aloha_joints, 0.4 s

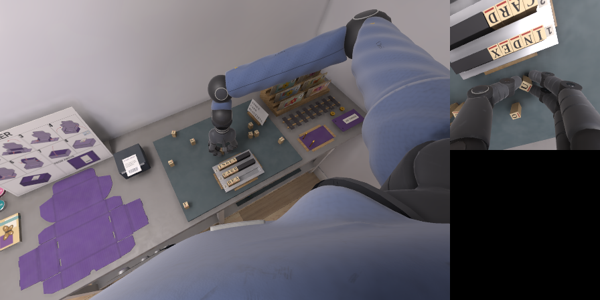R joints 73 39 -108 114 -69 -24 87, 570 -170 50, 0 0 -100, 25 97 0, 13, tips 0 -18 177, 15 16 178, -15 19 178. Torso joints 899. Head -19 60. Camera 120 -28 897, 46 -16 -87, -33 -95 0
[1.278, 0.684, -1.881, 1.987, -1.199, -0.413, 1.520, 0.08, 0.000, -0.018, 0.177, 0.015, 0.016, 0.178, -0.015, 0.019, 0.178, 0.899, -0.331, 1.055]

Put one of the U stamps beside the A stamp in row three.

[1.275, 0.684, -1.879, 1.986, -1.199, -0.414, 1.518, 0.08, 0.000, -0.019, 0.177, 0.015, 0.010, 0.178, -0.015, 0.020, 0.178, 0.899, -0.331, 1.052]
